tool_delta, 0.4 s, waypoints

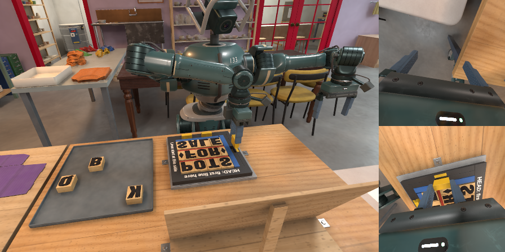R 151 398 614, 1 100 0, 15 0 -99, 39. L 523 367 711, 1 100 0, -99 1 -15, 110. Base. Camera 482, -1 50 87, 100 2 0

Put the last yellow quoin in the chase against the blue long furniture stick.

R494499508500500499492 L500500500 B500500500
